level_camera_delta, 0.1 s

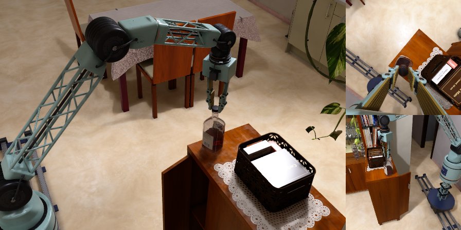R 194 1011 1308, 1 100 0, 86 -1 -52, 34. Camera 2344, 0 63 77, 100 0 0

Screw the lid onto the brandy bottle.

R499511499500540501491
